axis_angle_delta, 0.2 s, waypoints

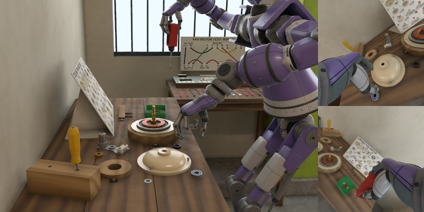R 388 -298 392, 1 0 -100, 97 24 1, 36, tips 17 13 124, 24 63 126, 6 65 124, -10 43 55. L 392 339 118, 3 0 -100, -100 -5 -3, 49, tips 15 -14 124, 24 -79 125, 6 -78 125, -10 -40 66. Base. Camera 574 1307 509, -8 -95 -29, -100 8 1

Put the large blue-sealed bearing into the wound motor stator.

right position: 0.0 0.0 0.1; rotation: -0.99 0.17 0.00 0.1; gripper: 2.1; thumb: 0.2 4.4 -1.4; index: -0.3 -1.9 -0.7; middle: 0.0 -1.9 -0.9; ring: 0.0 0.0 0.0
left position: -0.5 4.3 -2.2; rotation: 0.00 0.00 1.00 6.0; gripper: 4.9; thumb: 0.0 0.0 0.0; ring: 0.0 0.0 0.0
base: 0.0 0.0 0.0
